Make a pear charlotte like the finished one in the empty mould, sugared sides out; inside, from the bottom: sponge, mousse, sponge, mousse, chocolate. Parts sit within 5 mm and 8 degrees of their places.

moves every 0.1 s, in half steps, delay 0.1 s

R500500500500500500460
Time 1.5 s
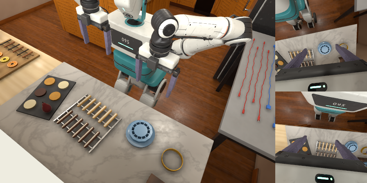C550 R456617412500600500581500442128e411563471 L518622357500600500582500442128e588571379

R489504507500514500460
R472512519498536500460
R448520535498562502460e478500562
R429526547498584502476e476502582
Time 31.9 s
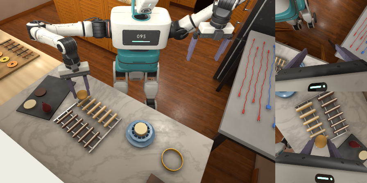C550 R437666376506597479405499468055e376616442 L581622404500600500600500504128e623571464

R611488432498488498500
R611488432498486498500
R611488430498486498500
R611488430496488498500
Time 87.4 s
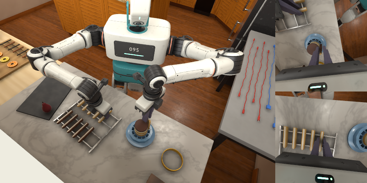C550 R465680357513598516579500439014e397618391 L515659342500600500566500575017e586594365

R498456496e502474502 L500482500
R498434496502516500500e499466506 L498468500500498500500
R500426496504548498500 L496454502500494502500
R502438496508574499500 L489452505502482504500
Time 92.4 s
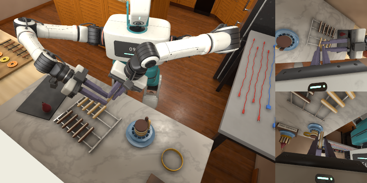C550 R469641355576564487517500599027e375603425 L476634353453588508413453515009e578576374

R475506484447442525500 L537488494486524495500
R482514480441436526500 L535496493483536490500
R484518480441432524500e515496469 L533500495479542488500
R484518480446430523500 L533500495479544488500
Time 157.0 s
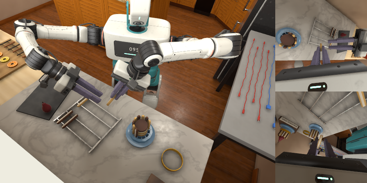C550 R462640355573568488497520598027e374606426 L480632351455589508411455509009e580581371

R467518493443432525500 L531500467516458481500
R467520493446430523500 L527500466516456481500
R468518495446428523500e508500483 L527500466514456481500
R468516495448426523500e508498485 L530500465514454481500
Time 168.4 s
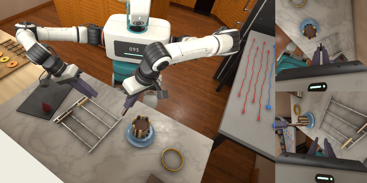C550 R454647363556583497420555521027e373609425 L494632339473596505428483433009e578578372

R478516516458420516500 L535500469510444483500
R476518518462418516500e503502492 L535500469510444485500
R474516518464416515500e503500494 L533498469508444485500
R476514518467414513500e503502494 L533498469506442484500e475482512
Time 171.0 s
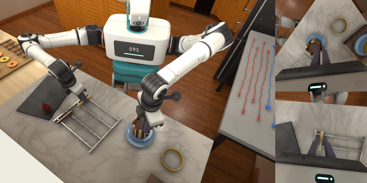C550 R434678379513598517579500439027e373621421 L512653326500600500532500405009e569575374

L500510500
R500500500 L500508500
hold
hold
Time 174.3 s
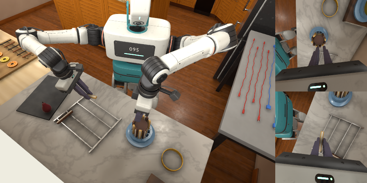C550 R446659371535593506461521410014e374613421 L503642334486599502473498404017e574575374

R530484481533592487500 L471480525492552515500
R532484481536590485500 L471480525492552515500
R530482479538588484500 L472480523490552515500
R530482479540588482500e499490506 L472480523490552515500e508504499
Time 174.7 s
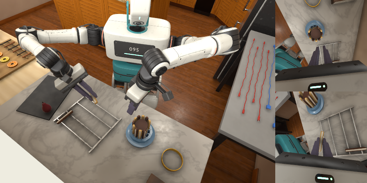C550 R453655367547588501418544463014e374612422 L496637339477597504438488422017e578577373

R530482481544586482500e499488506 L471478525489550515500e508504499
R530484483546584480500e502488504 L471478525487550515500
R530484481550582479500e500496502 L472480523487550515500
R530482479552580477500e500496502 L472478523484550517500
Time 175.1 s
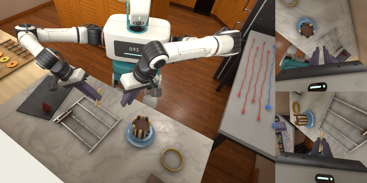C550 R460651363558581496425556535014e374610423 L490633345468595505415474453017e579579372

R530482479554578477500 L472478523484548517500
R530482481556576477500 L472478523482548516500
R528482481559574476500 L472480523482548516500
R528482481561572472500 L472484523482544516500
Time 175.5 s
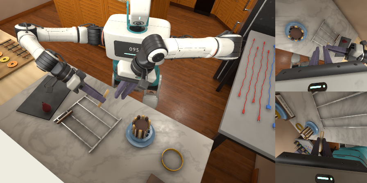C550 R467647358568573491471538588014e374609422 L484628350459591507409459492017e580581371

R526484482555562475500 L474496518485534513500
R519488488544544480500 L477516512491518507500
R513492493527528487500 L479528508498508502500
L482532504
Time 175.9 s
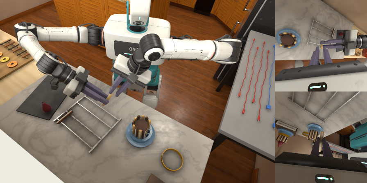C550 R472644355575565487514503599014e375608422 L478629353454588508413453515017e580584369

R500498500 L484530502
R498498500500500500500 L488524503
R500500500 L492516501
hold
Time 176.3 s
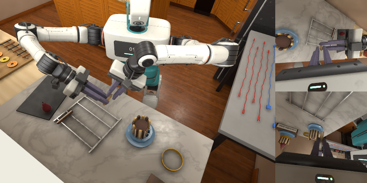C550 R472644355576564487517500598014e374607422 L475634354454588508413453515017e578586367

hold
R500500500
hold
L500500500500500500490
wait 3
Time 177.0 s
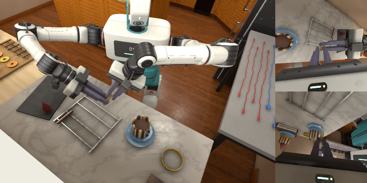C550 R472644355576564487517500599014e374607422 L475635354454588508413453515011e578586367

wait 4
R500500500500500500513
hold
hold
hold
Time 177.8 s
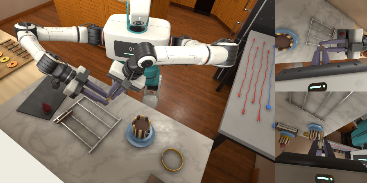C550 R472644355576564487517500599027e374607422 L475635354454588508413453515009e578586367

R488490501 L512494497498502500500
R469474505500498500500 L531482493496506500500
R457474506485484507500e494494520 L539480488486524501500
R451492503462462518500 L538490484472552497500
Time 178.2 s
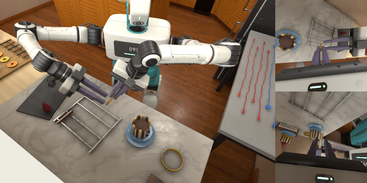C550 R467640355575564487515502599027e374608424 L479632353454589508414454520009e580586367

R454506502447444525500 L534498479464572495500e503510494
R458514498443436525500 L532500477462580494500e499512492
R462518498443432525500 L535500475462582494500e497514492
R462518498445430525500 L535502475464582495500e497514492
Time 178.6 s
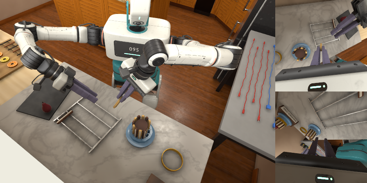C550 R458642355568572491471539587027e373608425 L487632348461592507439469573009e582589366

R462518496448428523500 L532500477467584493500e495512491
R462518496450426523500 L532500477469584493500e495512491
R462518498450424521500 L532500477471586493500e495512493
R462518498454422520500 L534500477473586493500e495512493
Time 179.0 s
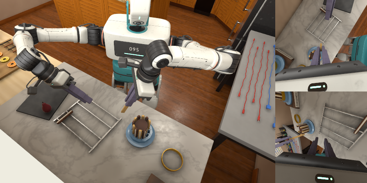C550 R449646355559581496426556538027e374609422 L494632343470595505495493600009e581592364

R462516498456420518500 L532500477475586494500e495512493
R462516496458418518500 L532500477475586492500e494508495
R460516498460418516500 L532500477477586492500e492506495
R460516498462416514500 L534500477479588492500e492506495
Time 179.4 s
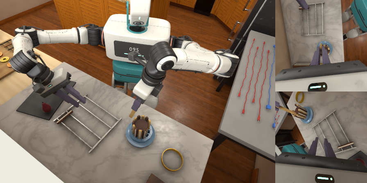C550 R441649354548588501417546469027e375610419 L502632338478597504557510582009e580594363

R462518498467416513500 L534500477481588490500e496500500
R462518498469414513500 L532500479483588490500e496488504
R460516498471412511500 L532498477485588490500e497478508
R460516498473412511500 L534498477487590489500e497474512
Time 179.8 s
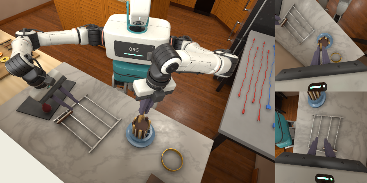C550 R432653354538592506452525416027e377612416 L509632333487599502596512527009e580594363

R462516498475412510500 L534498477489590489500e497478510
R462516498479410508500 L532498477491590489500e496492504
R462514496483408506500 L530510479493584489500e498506498
R460514496485408505500 L522532484495572491500
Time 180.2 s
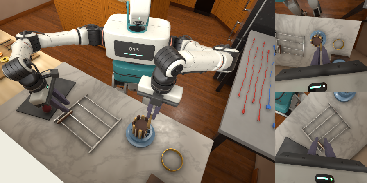C550 R423657353526596511516507402027e378613413 L516631328496600501592504460009e579590365

R462522498487410505500e505504492 L511556495497550494500
R464536501490412503500e502496498 L497574506498524496500
R472548501494430501500e500502500 L491578509
R486558501496464502500 L491566511
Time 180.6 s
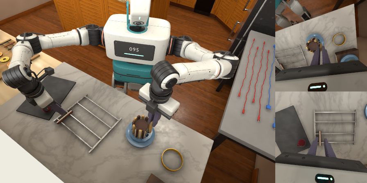C550 R415663353515598516574500432027e379614411 L518645328500600500575500434009e581596363

R498552502 L493544509
R502526502500498500500 L497520506
hold
R500500500 L500500498
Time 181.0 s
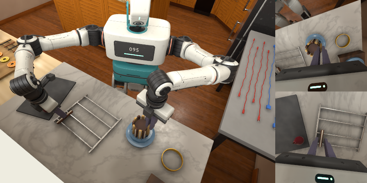C550 R414671353513598517580500440027e379617411 L517653329500600500575500434009e583600361

hold
L500500500
hold
R502510502 L498500500
R506530505500502500500 L494500497502500500500
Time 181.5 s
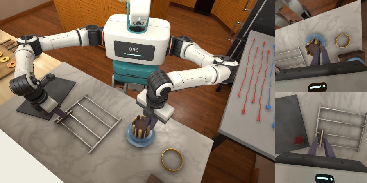C550 R414671353513598517580500440027e379617411 L517653329500600500575500434009e583601361

R507540507 L494502497
R507536507 L496506500
R504524504 L498510502
L500512500
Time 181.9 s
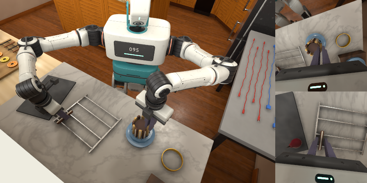C550 R416678354513598517579500439027e378619412 L516653329500600501575500434009e582601361

R500502500 L500510500
hold
L500500500
hold
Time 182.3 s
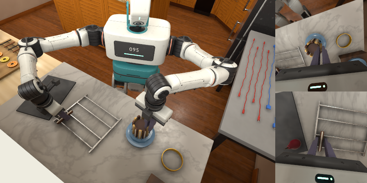C550 R416680355513598517580500439027e378620412 L516655329500600501575500434009e582602361

hold
R500500500500500500483 L500508500
L500516500
L500518500
L500514500
hold
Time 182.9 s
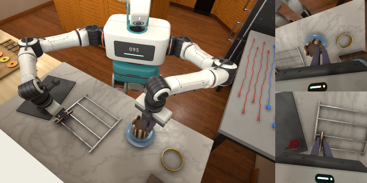C550 R416680355513598517580500439014e378620412 L516658329500600500575500434009e583603361

R500500500500500500496
hold
hold
L500502500500500500508
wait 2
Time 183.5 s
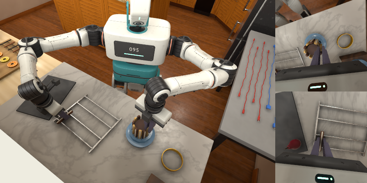C550 R416680355513598517580500439014e378620412 L516659329500600501575500434009e583603360

L500500500
R500484500 L500488500
R498456498 L500468500
R504434496500518500500 L496452504500486502500
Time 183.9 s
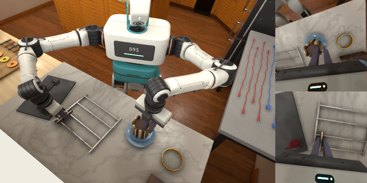C550 R416679355513598517580500439014e378620412 L516658329500600501575500434017e583603360

R520426496504548500500 L487446511501460506500
R534438497508574499500e504470502 L480454516503438506500e495470510
R542462500510588497500 L476470518505426509500e497472510
R544480500515594493500 L472480519507420509500
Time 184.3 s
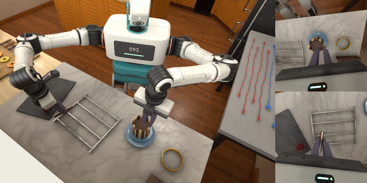C550 R420664354518597514556502417014e379614412 L513647331496600501590504457017e581598362

R546484500517596492500 L472482519509418509500
R548484501521596492500 L472482519509418509500
R548484501523596490500 L472482519511418509500
R546484500527596489500e495488514 L474482520513418509500
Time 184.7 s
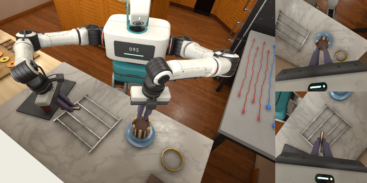C550 R430660354530595509487513402014e377613414 L507643335489599502598511517017e581594364

R544484500529594489500 L474482520515420510500
R546484500533592487500 L474482520517420510500e503476512
R546484500536590485500 L472482519519420508500
R544482500538588484500 L472482519521420508500
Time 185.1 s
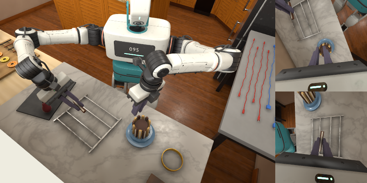C550 R440657354542590503429535439014e376611417 L501639339480598503569511572017e582590366

R544482500542588482500 L472482519521420508500
R546482500544586480500 L474480520524420506500
R546484500546584480500e497488512 L474480520525422506500
R546484500550584479500 L472482519525422506500
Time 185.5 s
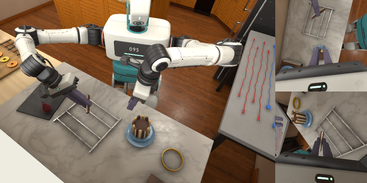C550 R450653355554584498416554508014e375610419 L495635343473596505514499599017e582586368

R546482500552582477500 L474482520527422507500e500474518
R544482500554578477500 L472480519529424507500
R544480500557576475500 L472480519532424505500
R546482500561574474500 L474482520534424505500
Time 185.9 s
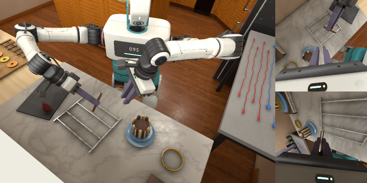C550 R460649355565576492451549572014e375608421 L489631348464593506458478588017e582581372

R544482500563570472500e501486506 L474482520534426505500
R538484500555560475500 L474482520534428505500
R530488501542546482500 L472484519536430503500e494474520
R518492500527528489500 L472500515528446503500e491480513
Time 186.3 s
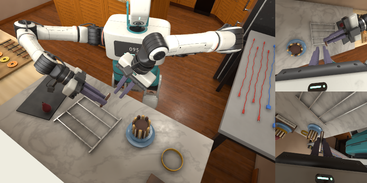C550 R470645355573567488504513599014e375605423 L483627352457590507420458544017e581576375

R508496501513512493500 L471526509514472501500e488494501
L473542505506490501500e487504493
L478540504
L486528503
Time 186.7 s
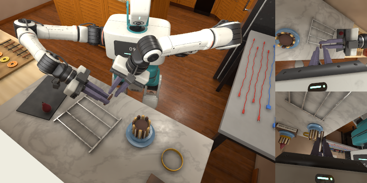C550 R472644355576564487518500598014e375604423 L477631355454588508413453515017e578574376

L494514501
hold
hold
hold
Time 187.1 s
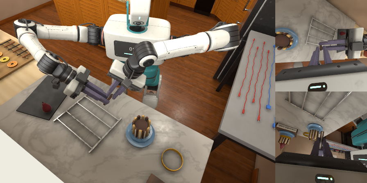C550 R472644355576564487517500598014e375604423 L475635355454588508413453515017e577575375

L500498500500500500490
hold
L500500500
hold
hold
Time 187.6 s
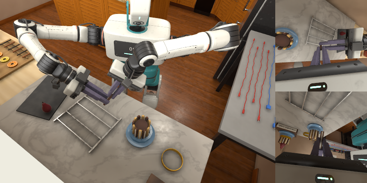C550 R472644355576564487517500598014e375604423 L475635355454588508413453515009e577575375

R500500500
hold
hold
R500500500500500500513
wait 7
R496498502 L512494497498502500500
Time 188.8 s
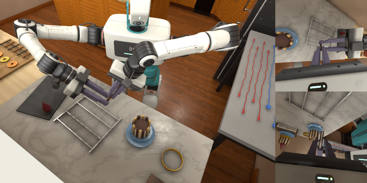C550 R472644355576564487517500598027e375604423 L475635355454588508413453515009e577575375

R490492503 L533482493496508500500
R480482504 L545480488486528499500
R469476505 L546490480470556497500
R457480508501500506500 L543498476462576494500
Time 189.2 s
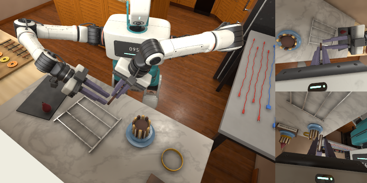C550 R470642355576564487517500598027e374604425 L481632354455589508415455526009e581576375

R445488513505500515500 L541502476461584492500
R436496514506502519500 L543502476463586490500e501514490
R432504516508502523500 L542500478465586491500
R430506515508502525500 L542500478467588491500
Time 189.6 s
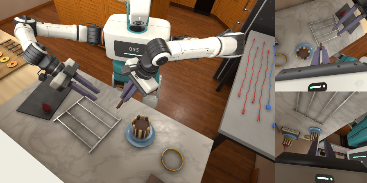C550 R458639358570571488518499598027e373604430 L491632348464593506447474581009e583580372

R430506515507502527500 L543500476469588491500
R430506517507502527500 L543500476473588491500
R430506517506502525500 L543498476475590490500e499512492
R430506515506502525500 L543500476477590490500e497508494
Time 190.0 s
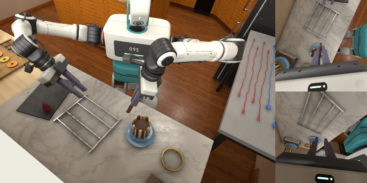C550 R443640361555583491520498598027e373602433 L500632343474597505509498600009e584585370

R430506517508504525500 L540500478479590488500e499510494
R430504517507504527500 L542500478481592488500e497512492
R430504517505502527500 L542498478483592488500e499512494
R430504515506502525500e501488510 L545498476485592487500e497510494
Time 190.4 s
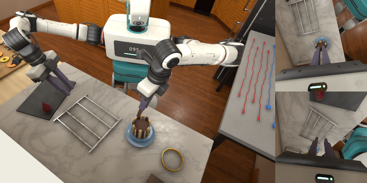C550 R427641365538592493523497597027e372601435 L509631338485599503571509570009e584587368

R428504515506504525500 L543498476489592487500e497508494
R428502517505504527500 L538510478491588487500e500496502
R428502517505502527500 L532528481493582487500e502502500
R434502516506502525500 L517548488497560490500e505518492
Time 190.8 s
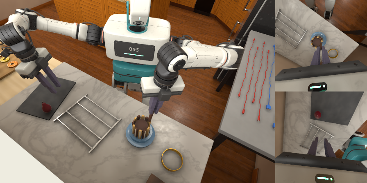C550 R411642368520598496526498597027e372599438 L519632333495600501600505508009e584588367

R440502514506504523500 L498574496498528496500e507530487
R451502511504502518500 L488582501e507530487
R465500509503502512500 L486570503
R477500506501502508500 L488546503
